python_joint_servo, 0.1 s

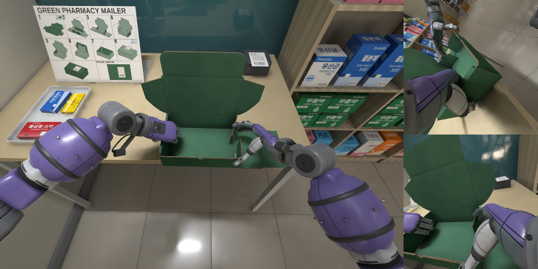R joints 16 29 -11 115 48 -48 38, 447 -106 72, 7 74 -67, 99 -10 0, 96, tips 15 -23 118, 21 117 117, 3 117 119, -13 117 116. L joints 51 40 -46 100 58 -57 -60, 498 125 26, 42 13 -90, -2 99 13, 6, tips 15 -40 121, 21 -61 124, 4 -62 124, -12 -62 122. Torso joints 467. Base. Head 0 54. Camera 142 0 545, 59 0 -81, 0 -100 0
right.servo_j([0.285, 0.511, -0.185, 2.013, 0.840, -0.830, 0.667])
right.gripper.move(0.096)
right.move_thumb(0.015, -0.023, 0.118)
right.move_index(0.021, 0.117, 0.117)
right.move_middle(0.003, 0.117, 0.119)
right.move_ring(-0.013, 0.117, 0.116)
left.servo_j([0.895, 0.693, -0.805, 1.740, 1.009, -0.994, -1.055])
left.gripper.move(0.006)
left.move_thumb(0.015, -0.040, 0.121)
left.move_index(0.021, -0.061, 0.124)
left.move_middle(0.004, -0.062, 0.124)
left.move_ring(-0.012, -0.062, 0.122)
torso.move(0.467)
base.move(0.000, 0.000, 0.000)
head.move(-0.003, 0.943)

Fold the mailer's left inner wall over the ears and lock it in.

right.servo_j([0.288, 0.510, -0.187, 2.009, 0.842, -0.838, 0.671])
right.move_index(0.017, 0.116, 0.117)
right.move_middle(0.004, 0.116, 0.119)
right.move_ring(-0.012, 0.117, 0.116)
left.servo_j([0.841, 0.737, -0.764, 1.718, 1.200, -0.863, -1.260])
left.gripper.move(0.000)
left.move_thumb(0.017, -0.052, 0.116)
left.move_index(0.021, -0.051, 0.121)
left.move_middle(0.004, -0.057, 0.122)
left.move_ring(-0.012, -0.061, 0.122)
head.move(-0.001, 0.943)
